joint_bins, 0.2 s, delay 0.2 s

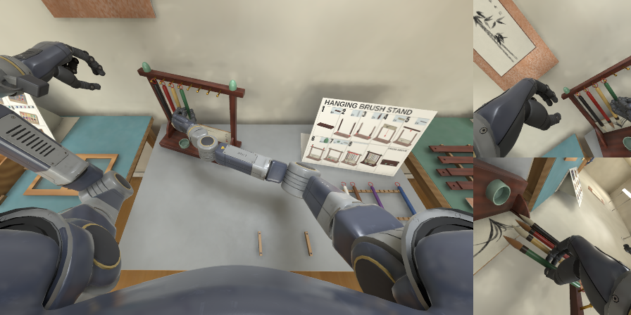R joints -10 48 -67 66 -40 -31 -7, 612 203 227, 100 -2 -4, 2 100 -5, 11, tips 15 34 125, 24 60 126, 6 60 126, -10 42 59, -22 41 53. L joints 40 54 5 107 48 -99 -18, 510 380 431, 55 -10 -83, -82 14 -56, 22, tips 15 -28 125, 24 -65 125, 6 -65 126, -10 -40 66, -22 -39 60. Torso joints 567. Base. Head 0 57. Camera 103 2 674, 54 0 -84, 0 -100 0

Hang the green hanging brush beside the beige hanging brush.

128 128 128 128 128 128 128 43 128 124 128 128 131 128 128 131 128 128 128 128 128 128 128 128 128 128 128 128 128 128 59 128 128 128 128 128 128 128 128 128 128 128 128 128 128 128 128 128 128 128 128 128
